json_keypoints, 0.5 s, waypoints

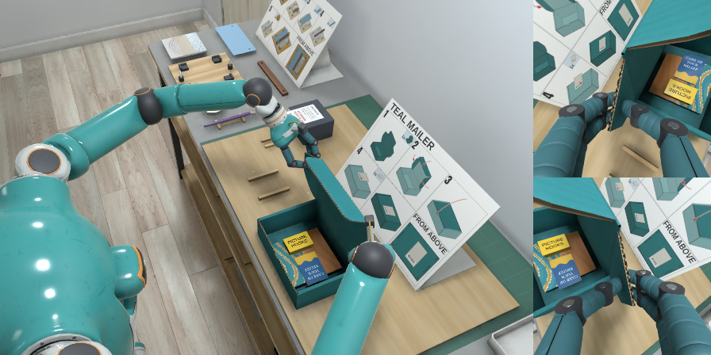R 658 -149 205, 43 46 -78, 87 -44 22, 0, tips 0 -7 144, 12 6 146, -12 7 147. L 659 151 208, 43 -44 -79, -87 -43 -23, 0, tips 0 7 145, 12 -6 146, -12 -8 146. Base. Camera 211 -592 1091, 27 62 -74, 92 -40 0
{"right": {"points": [606.6, -203.6, 298.9, 649.2, -144.3, 203.2, 666.7, -153.0, 207.7], "thumb": [0.0, -7.4, 144.0], "index": [11.5, 5.5, 145.6], "middle": [-11.5, 7.0, 146.6]}, "left": {"points": [608.0, 204.5, 302.3, 650.6, 147.0, 205.5, 668.1, 155.6, 210.2], "thumb": [0.0, 6.8, 144.5], "index": [11.5, -6.3, 145.7], "middle": [-11.5, -7.9, 146.5]}, "base": [0.0, 0.0, 0.000]}

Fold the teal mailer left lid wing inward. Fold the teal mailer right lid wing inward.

{"right": {"points": [583.3, -188.1, 300.0, 632.1, -133.6, 204.3, 646.0, -147.9, 205.4], "thumb": [0.0, 18.2, 127.2], "index": [11.5, -15.4, 134.6], "middle": [-11.5, -18.0, 132.6]}, "left": {"points": [585.1, 188.0, 303.4, 633.8, 135.7, 206.5, 647.8, 149.9, 207.9], "thumb": [0.0, -21.1, 126.6], "index": [11.5, 14.1, 134.7], "middle": [-11.5, 17.4, 132.6]}}
